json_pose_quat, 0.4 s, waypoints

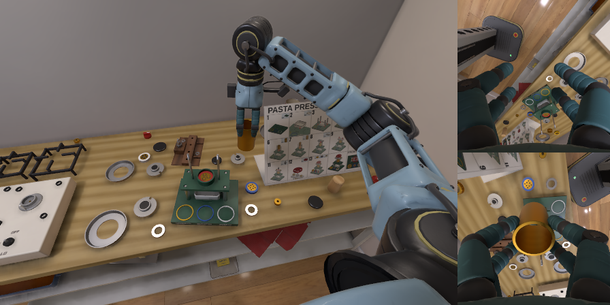R 484 -294 335, -1 -2 -100, -83 56 0, 32, tips 18 -24 130, 19 24 131, -19 25 131, -19 -25 131. L 304 239 442, 0 0 -100, 94 33 0, 49, tips 19 33 131, 19 -33 131, -19 -33 131, -19 33 131. Base. Head -29 46. Camera 125 -39 685, 61 -33 -72, -48 -88 0
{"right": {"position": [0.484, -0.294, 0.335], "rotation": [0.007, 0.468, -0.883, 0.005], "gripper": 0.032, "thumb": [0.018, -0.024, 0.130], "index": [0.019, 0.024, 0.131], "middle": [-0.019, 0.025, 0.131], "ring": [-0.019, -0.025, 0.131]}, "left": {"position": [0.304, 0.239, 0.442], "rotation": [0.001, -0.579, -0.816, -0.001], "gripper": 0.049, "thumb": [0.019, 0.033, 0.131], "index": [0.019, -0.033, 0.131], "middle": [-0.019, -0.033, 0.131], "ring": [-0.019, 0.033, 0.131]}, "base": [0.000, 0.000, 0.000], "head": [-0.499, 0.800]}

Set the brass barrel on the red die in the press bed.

{"right": {"position": [0.533, -0.185, 0.359], "rotation": [0.003, 0.494, -0.869, 0.006], "gripper": 0.017, "thumb": [0.018, -0.014, 0.127], "index": [0.020, 0.006, 0.124], "middle": [-0.018, 0.007, 0.125], "ring": [-0.018, -0.008, 0.125]}, "left": {"position": [0.303, 0.240, 0.442], "rotation": [0.000, -0.579, -0.815, 0.000], "gripper": 0.050}, "head": [-0.497, 0.800]}
